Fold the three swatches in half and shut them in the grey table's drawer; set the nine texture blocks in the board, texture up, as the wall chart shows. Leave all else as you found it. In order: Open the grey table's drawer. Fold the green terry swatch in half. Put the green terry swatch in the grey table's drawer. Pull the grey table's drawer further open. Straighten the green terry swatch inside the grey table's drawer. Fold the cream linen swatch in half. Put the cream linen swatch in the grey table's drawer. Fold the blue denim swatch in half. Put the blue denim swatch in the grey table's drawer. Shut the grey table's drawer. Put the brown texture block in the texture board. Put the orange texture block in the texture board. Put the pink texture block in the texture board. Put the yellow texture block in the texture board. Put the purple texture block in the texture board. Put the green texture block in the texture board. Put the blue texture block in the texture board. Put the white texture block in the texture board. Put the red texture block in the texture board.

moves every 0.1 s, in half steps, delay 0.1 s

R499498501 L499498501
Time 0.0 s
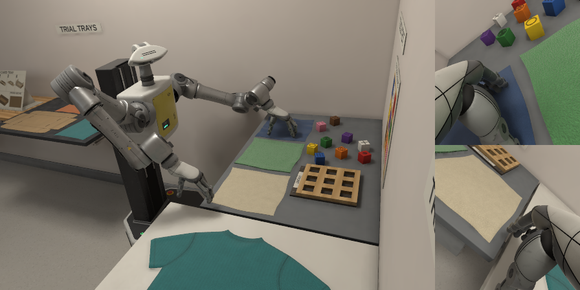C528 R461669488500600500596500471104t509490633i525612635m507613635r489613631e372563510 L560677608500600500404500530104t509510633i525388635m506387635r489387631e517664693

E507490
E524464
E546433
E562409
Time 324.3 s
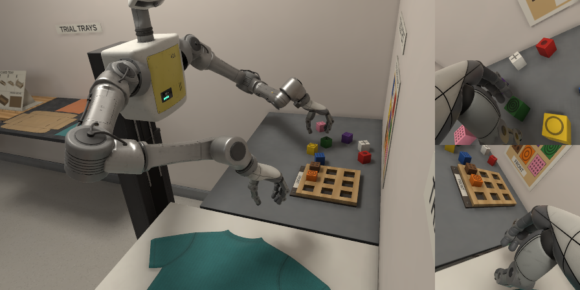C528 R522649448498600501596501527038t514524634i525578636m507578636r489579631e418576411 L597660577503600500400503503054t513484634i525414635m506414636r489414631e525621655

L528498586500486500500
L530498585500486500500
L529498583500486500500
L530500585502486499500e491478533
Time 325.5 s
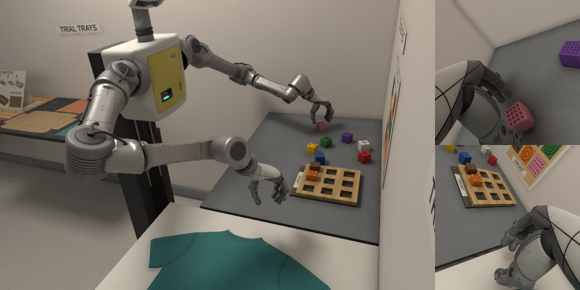C528 R522649448498600501596501527038t514524634i525578636m507578636r489579631e418576411 L611669617502600500402502481054t513484634i525414635m506414636r489414631e517616671

L497512499
L496502502499498498500
L498498501
L498498501
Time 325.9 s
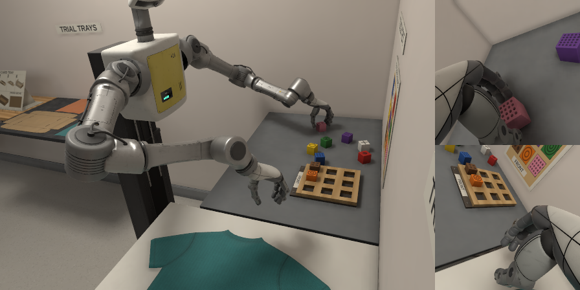C528 R522649448498600501596501527038t514524634i525578636m507578636r489579631e418576411 L611673617503600500402503480054t513484634i525414635m506414636r489414631e516618670

hold
hold
L497498499
hold
hold
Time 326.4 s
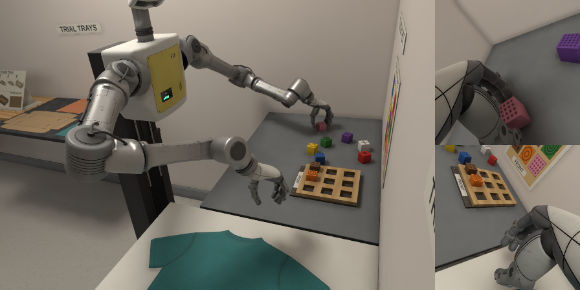C528 R522649448498600501596501527038t514524634i525578636m507578636r489579631e418576411 L611673616503600500402503480054t513484634i525414635m506414636r489414631e516618670

hold
Lt501496500i500503500m500504500r500503500
L497498499t501493500i500507500m500507500r500507500
Lt502491500i500510500m500510500r500510500
Lt502490501i500510500m500505500r500510500
Lt500497500i500505500m500506500r500505500
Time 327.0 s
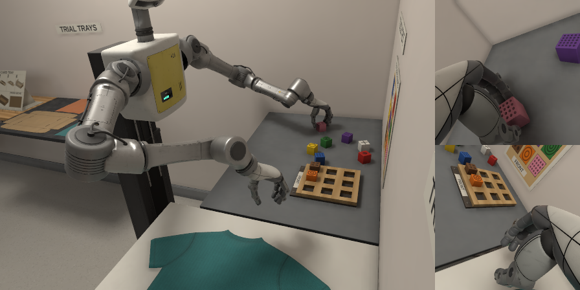C528 R522649448498600501596501527038t514524634i525578636m507578636r489579631e418576411 L611673616503600500402503480040t514478634i525421635m506422636r489421631e516618670

Lt500502500i500501500m500501500r500504500
Lt500493498i499505499m500503499r500504500
L498498501t501483496i499509498m500504498
Lt502478494i499512497m500507498
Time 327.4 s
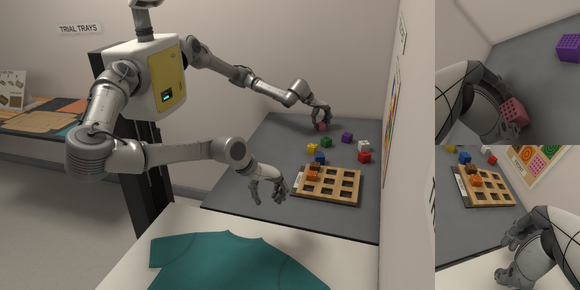C528 R522649448498600501596501527038t514524634i525578636m507578636r489579631e418576411 L611673616503600500402503480033t514474634i525426636m506425635r489429631e516618670

Lt501480495m500507498
Lt501479494i499514496m500509497r500502500
Lt501479494
Lt501479494
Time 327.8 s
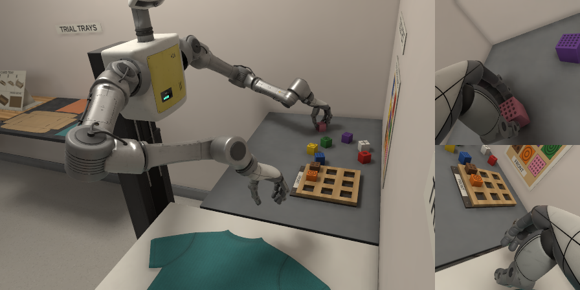C528 R522649448498600501596501527038t514524634i525578636m507578636r489579631e418576411 L611673616503600500402503480031t515473634i525426635m506426635r489431631e516618670

Lt501479495m500508498
Lt501479495
Lt501480495i498513497
Lt501481495i498512497
Lt501483495i499511497m499507497
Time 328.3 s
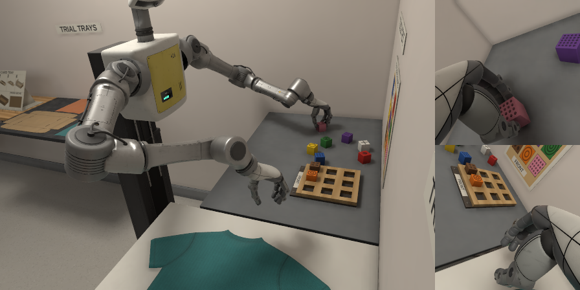C528 R522649448498600501596501527038t514524634i525578636m507578636r489579631e418576411 L611673616503600500402503480031t515473634i525426635m507426636r489432631e516618670

Lt501485496i499510497m499506498
Lt500486496
Lt501484496
L498490501t501481495i499510497m500506498
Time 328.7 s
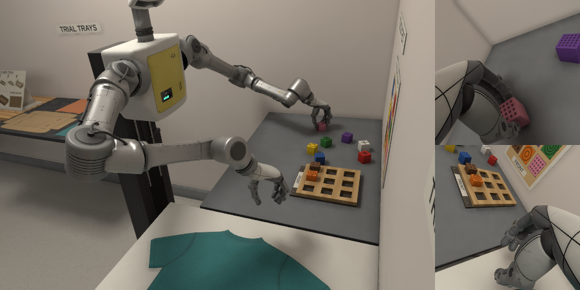C528 R522649448498600501596501527038t514524634i525578636m507578636r489579631e418576411 L611673616503600500402503480031t515474634i525427635m506426635r489432631e516618670

L498476501t501480495i499511497e511484504
L498458501t501479495m500507498
L498442501t501479494i499512497
L494436492500502500500t501480495
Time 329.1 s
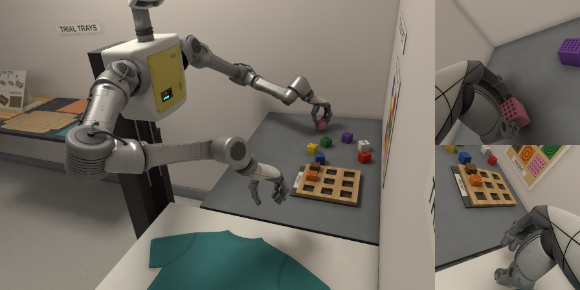C528 R522649448498600501596501527038t514524634i525578636m507578636r489579631e418576411 L611667616503600500402503480031t515473634i525427635m506426635r489432631e518614672

L489438476500504500500t501480495
L482456455501506502500t501481495i499511497
L475478435501510502500t501481495m500507498
L468494420500512500500t500482495
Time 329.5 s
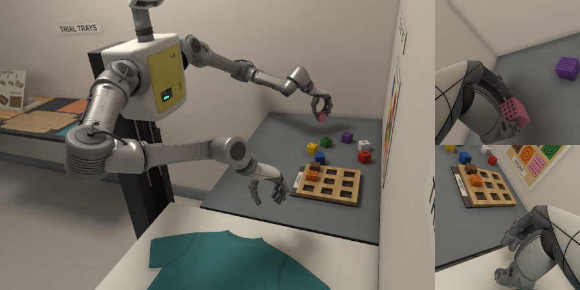C528 R522649448498600501596501527038t514524634i525578636m507578636r489579631e418576411 L609657612503600500402503483031t515473634i525427635m506426635r489432631e520612672

L466498416500512500500t500482495e518518461
L466496416500512500500t500482496e521516460
L466496416500512500500t500482496e520518456
L466498415498512501500t500482496e518520452
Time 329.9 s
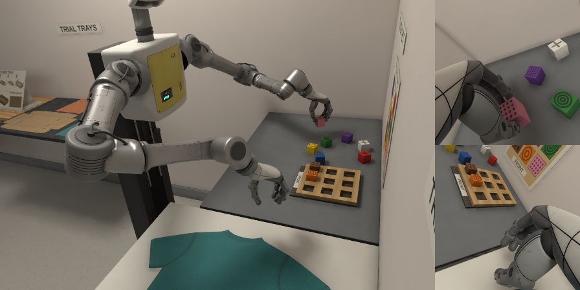C528 R522649448498600501596501527038t514524634i525578636m507578636r489579631e418576411 L603656595503600500400503491031t515473634i525427635m507426635r489432631e523615665

L466498416498512501500t500483496i499510498m500506498
L466498416500512500500t500483496
L466498416500512500500t500484496i499509498
L466496416498512501500t500485496
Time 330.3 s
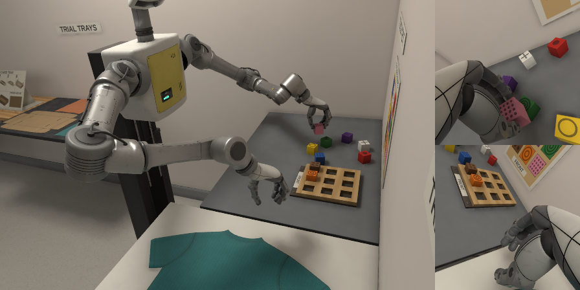C528 R522649448498600501596501527038t514524634i525578636m507578636r489579631e418576411 L596656577503600500400503500031t515473634i525427635m507426635r489432631e527620655

L465498417498512501500t500486497e518512443
L467496418500512500500t500486497i499508498m499505499
L467498418500512500500t500486497
L466498416498512501500t500486497
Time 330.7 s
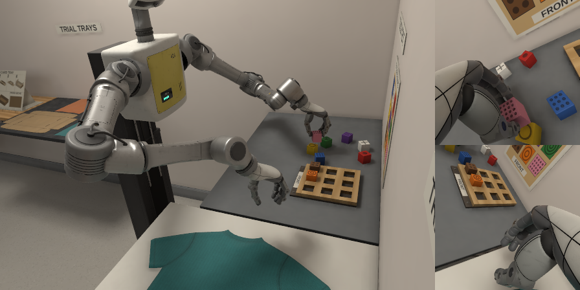C528 R522649448498600501596501527038t514524634i525578636m507578636r489579631e418577411 L589656559503600500400503508031t515474634i525427635m507426636r489432631e530623643

L466498416498512501500t500487497m500505498
L467498418500512500500t500487497e512504435
L467496418500512500500t500487497i499507498e512500435
L465498419500512500500t500487497e508502435
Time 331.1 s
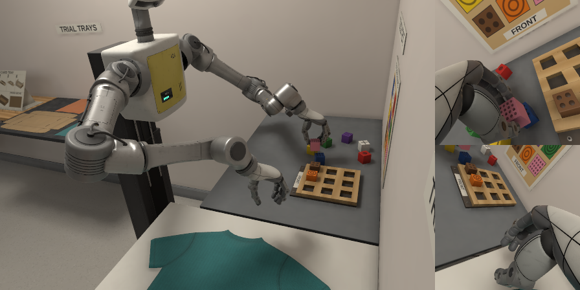C528 R522649448498600501596501527038t514524634i525578636m507578636r489579631e418576411 L583656541502600499401502517031t515474634i525427635m506426635r489432631e532625630

L465498419498512501500t500486497i499508498e505502434
L467496418497512499500t500485496i499509498
L467496418497512499500t500485496m500506498
L467498418500512500500t500485496
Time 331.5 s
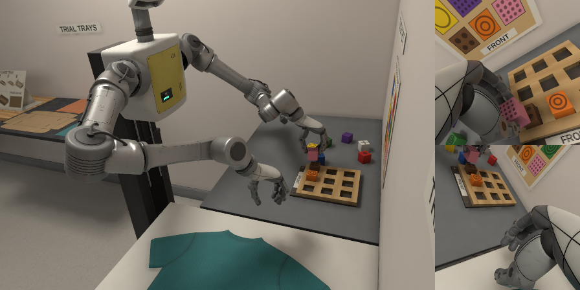C528 R522649448498600501596501527038t514524634i525578636m507578636r489579631e418576411 L575656521502600499404503526031t515473634i525426635m506426635r489432631e533626612

L467498418500512500500t500484496
L467496418498512501500t500483496i499510497e500490432
L466496421497512499500t500483496e499486435
L471504432499510498500t500483496
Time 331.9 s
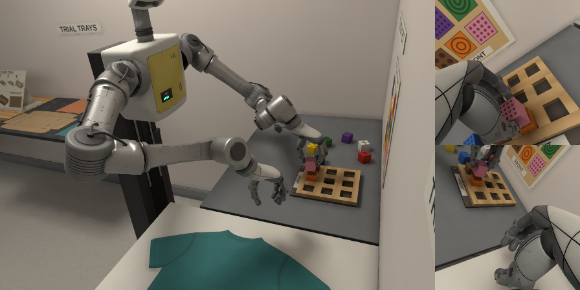C528 R522649448498600501596501527038t514524634i525578636m507578636r489579631e418577411 L569656505502600499406502534031t515473634i525427635m507426635r489432631e533625601

L477516449500508500500t501483496
L485528467498506501500t501482495
L494538487t501482495
L498540501t501482495
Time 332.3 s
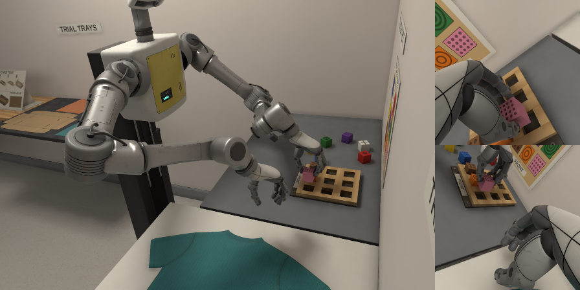C528 R522649448498600501596501527038t514524634i525578636m507578636r489579631e418576411 L565659493502600499408502539031t515473634i525427635m507426635r489432631e531624592

L500530504t501482495i498511497m499507498
L497518503t501481495
Lt501481495
L499500503t501481495m500507498
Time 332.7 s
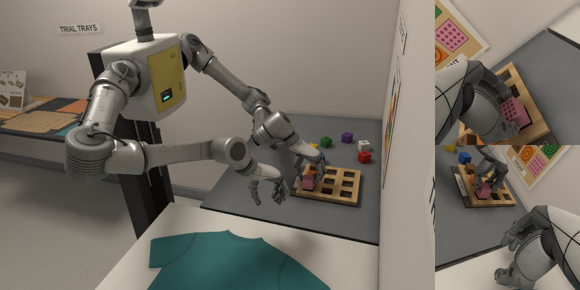C528 R522649448498600501596501527038t514524634i525578636m507578636r489579631e418576411 L565667493502600499408502540031t515473634i525426635m506426635r489432631e529627592

Lt501481495
Lt501481495
Lt500481495
Lt500481495
L500496504t500481495
Lt500481495
Lt500481495
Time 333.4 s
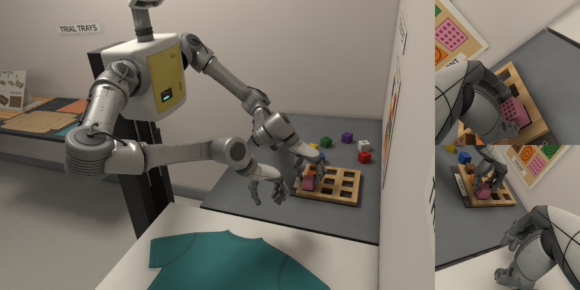C528 R522649448498600501596501527038t514524634i525578636m507578636r489579631e418576411 L565667493502600499408502540031t515473634i525426635m506426635r489432631e529627592

Lt500481495
Lt500481495
Lt500481495
L501500502t500481495
L500502500500502500500t500481495
Lt500481495
L499500503t500481495
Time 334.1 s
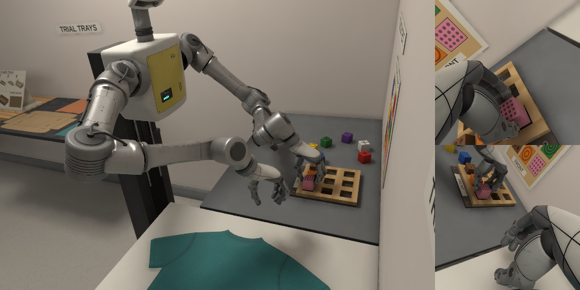C528 R522649448498600501596501527038t514524634i525578636m507578636r489579631e418576411 L565667493502600499409502540031t515473634i525426635m506426635r489432631e529627592

L499502503t500481495
L499504503t500481495
L499506503t500481495
L499508503t499481495
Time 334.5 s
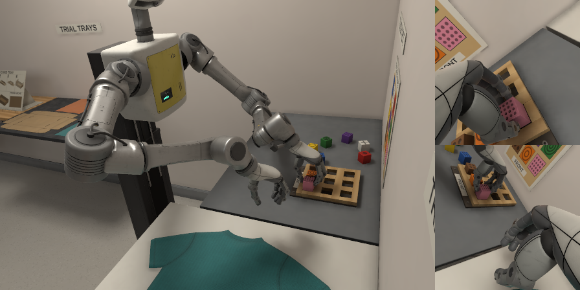C528 R522649448498600501596501527038t514524634i525578636m507578636r489579631e418576411 L565668493502600499409502540031t515473634i525426635m506426635r489432631e529627592

L499508503t499481495
L499508503t499481495
L499508503t499481495
L499506503t499481495
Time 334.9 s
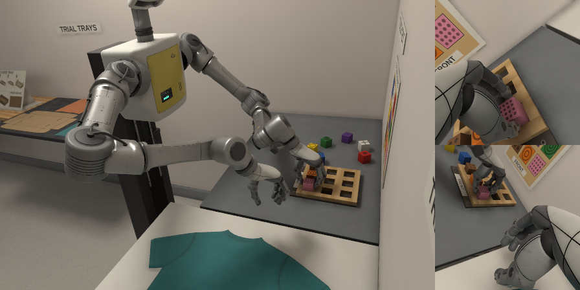C528 R522649448498600501596501527038t514524634i525578636m507578636r489579631e418576411 L565670493502600499409502540031t515473634i525426635m506426635r489432631e528628592

L499504503t499481495
L499502503t499481495
L499502503t499481495
Lt499481495
Lt499481495
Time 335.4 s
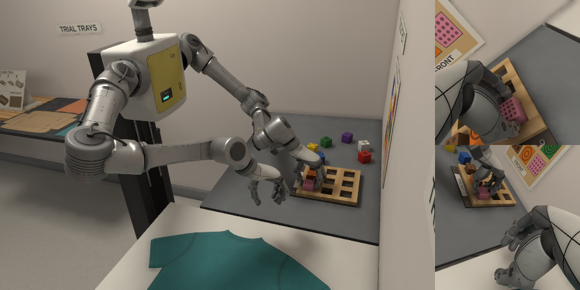C528 R522649448498600501596501527038t514524634i525578636m507578636r489579631e418576411 L565671493502600499409502540031t515473634i525426635m506426635r489432631e528628592

R499498503 Lt499481495
L499498503t499481495
Lt499481495
Lt499481495
Lt499481495
Lt499484496i500509498m500506498
Lt499493498i500504499m500503499
Lt500501500i499500500m500499500
Li499499500r500499500
Lm500499500r500498500
Lt500501500i500499500m500499500r500498500
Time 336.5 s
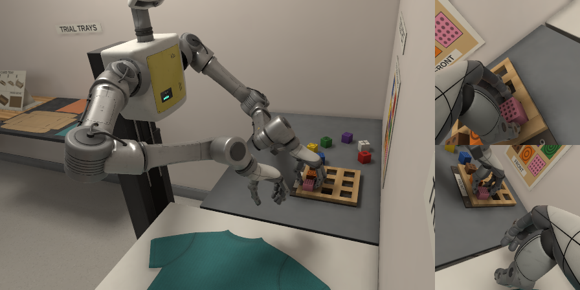C528 R522649448498600501596501527038t514524634i525578636m507578636r489579631e418576411 L565671493502600499409502540035t514475634i524425635m506424636r489431631e528628592

Lt500502500i500498500m500498500r500497500
Lt499506500i500494500m500494500r500493500
Lt499508500i500491500m500491500r500488500
Lr500487500
hold
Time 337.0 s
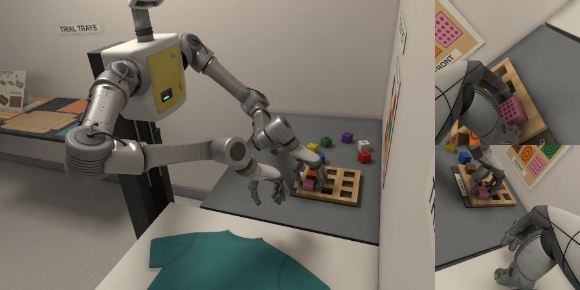C528 R522649448498600501596501527038t514524634i525578636m507578636r489579631e418576411 L565671493502600499409502540049t513482634i524417635m506416636r489420631e528628592

hold
hold
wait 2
L499488503
L499476503
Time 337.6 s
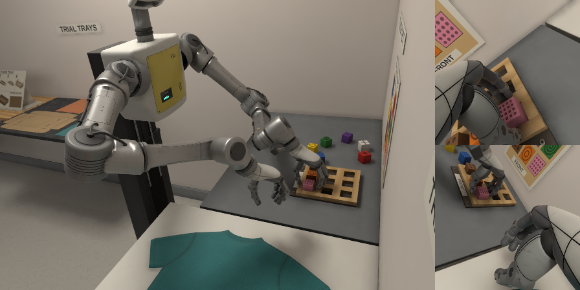C528 R522649448498600501596501527038t514524634i525578636m507578636r489579631e418576411 L565671493502600499409502540053t513484634i524415635m506414636r489414631e528628592

L500458504
L500448509
L506454528500504500500
L515470552500506500500
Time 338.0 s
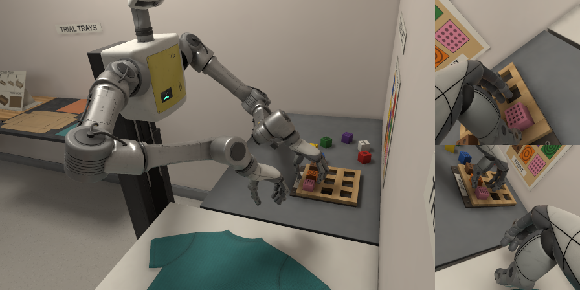C528 R522649448498600501596501527038t514524634i525578636m507578636r489579631e418576411 L565664493502600498409502540053t513484634i524415635m506414636r489414631e529626593

L521486572500508500500e520494568
L524494581500508500500e518494578
L525498583502510499500e513494582
L525500583500510500500e509492582
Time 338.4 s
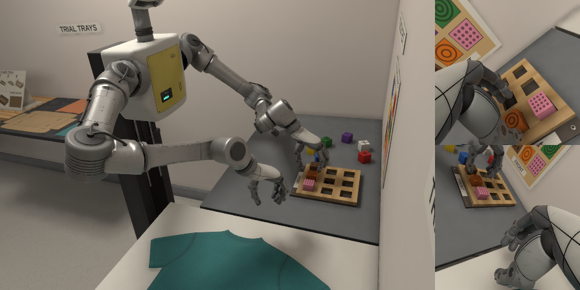C528 R522649448498600501596501527038t514524634i525578636m507578636r489579631e418576411 L569660506502600498411503545053t513484634i524415635m506414636r489414631e533625606

L525500583500510500500e507490583
L525498585500508500500e504488582
L525498585501508502500e501484581
L524498586501510502500e500480581
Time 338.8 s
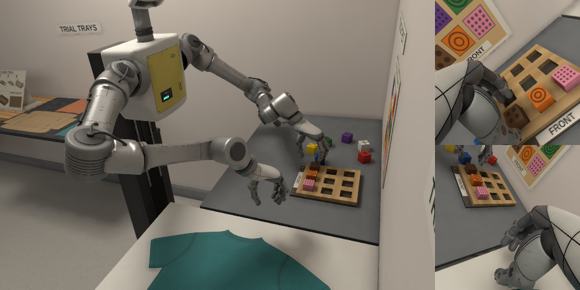C528 R522649448498600501596501527038t514524634i525578636m507578636r489579631e417576411 L575660523503600498414503551053t513484634i524415635m506414636r489414631e534624624

L525498585500510500500e497478580
L525500583500510500500e495474577
L525498583500508500500
L523498584500508500500
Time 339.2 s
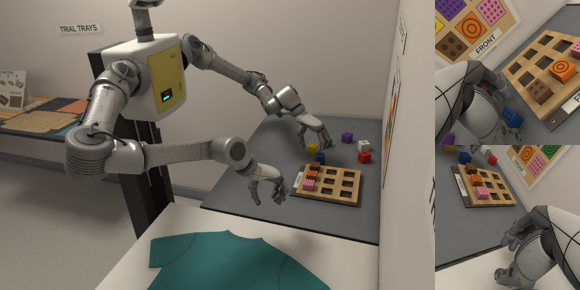C528 R522649448498600501596501527038t514524634i525578636m507578636r489579631e417576411 L580660541502600498418503557053t513484634i524415635m506414636r489414631e533619642

L525498583500510500500
L524500581500510500500
L518514564500506500500
L512532541500504500500
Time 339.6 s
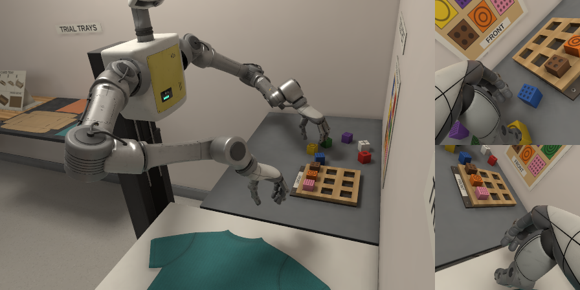C528 R522649448498600501596501527038t514524634i525578636m507578636r489579631e417576411 L586660560502600498423503563053t513484634i524415635m506414636r489414631e529612660

L504544518
L501546506
L498538501
L498526501
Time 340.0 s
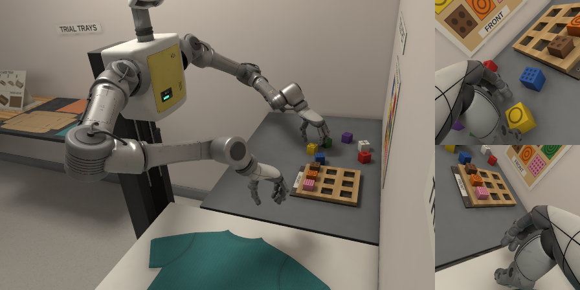C528 R522649448498600501596501527038t514524634i525578636m507578636r489579631e418576411 L587668564502600498424503564053t513484634i524415635m506414636r489414631e527614661

L498512501
L498504501
hold
L498498501
